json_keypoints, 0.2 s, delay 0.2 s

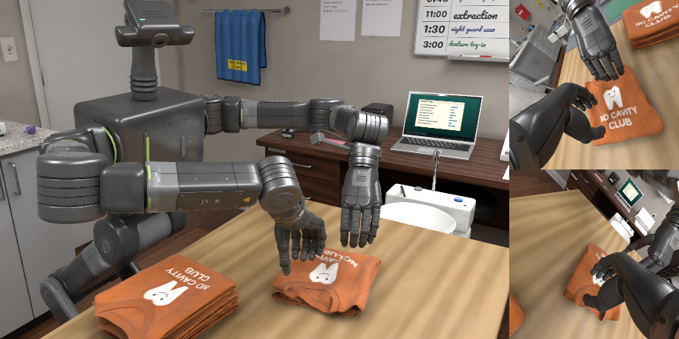R 494 -79 74, 3 -2 -100, -15 99 -2, 43, tips 15 19 124, 21 77 126, 4 78 126, -12 79 122, -27 81 109. L 551 54 92, -5 3 -100, -36 93 5, 46, tips 15 -16 124, 21 -78 125, 4 -78 125, -12 -79 122, -28 -81 109. Base. Camera 882 -752 543, -54 77 -34, 82 57 -2
{"right": {"points": [490.9, -76.5, 194.2, 498.8, -109.6, 75.0, 489.5, -47.5, 73.6], "thumb": [15.2, 19.3, 124.4], "index": [21.1, 76.7, 125.6], "middle": [4.4, 77.6, 125.5], "ring": [-12.3, 79.4, 121.7], "little": [-27.4, 81.1, 109.3]}, "left": {"points": [557.0, 50.5, 211.5, 538.8, 85.1, 93.4, 562.4, 23.1, 90.2], "thumb": [14.9, -16.4, 124.4], "index": [21.2, -77.8, 125.3], "middle": [4.0, -77.9, 125.4], "ring": [-12.4, -79.3, 121.6], "little": [-27.5, -80.6, 109.5]}, "base": [0.0, 0.0, 0.000]}

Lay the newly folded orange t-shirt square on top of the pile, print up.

{"right": {"points": [481.5, -66.0, 193.1, 490.8, -99.4, 73.3, 480.6, -32.1, 73.1], "thumb": [14.8, 15.5, 124.6], "index": [21.1, 78.4, 125.6], "middle": [4.4, 78.6, 125.5], "ring": [-12.3, 79.2, 121.7], "little": [-27.4, 81.0, 109.4]}, "left": {"points": [584.9, 7.1, 207.2, 571.0, 40.0, 87.7, 586.7, -26.2, 87.1], "thumb": [14.9, -15.3, 124.4], "index": [21.1, -78.4, 125.1], "middle": [4.0, -77.3, 125.0], "ring": [-12.4, -79.9, 121.6]}}
